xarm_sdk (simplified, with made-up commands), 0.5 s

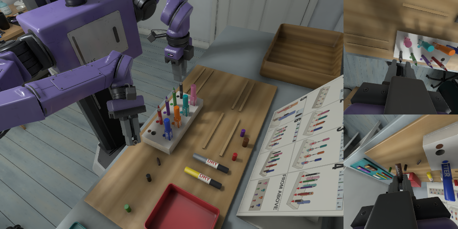R 427 -153 118, 51 -40 -76, 24 92 -33, 14. L 374 121 158, 0 0 -100, 20 -98 0, 24. Base. Camera 773 -312 610, -49 46 -74, 74 67 -7
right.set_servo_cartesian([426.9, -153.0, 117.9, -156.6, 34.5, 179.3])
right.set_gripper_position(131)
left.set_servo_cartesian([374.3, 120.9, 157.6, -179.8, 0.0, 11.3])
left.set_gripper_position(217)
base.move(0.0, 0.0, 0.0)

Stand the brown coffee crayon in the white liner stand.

right.set_servo_cartesian([406.5, -74.0, 103.8, -173.8, 78.0, 179.9])
right.set_gripper_position(0)
left.set_servo_cartesian([374.4, 121.2, 157.6, -179.9, -0.1, 11.3])
base.move(0.1, 0.0, 0.0)
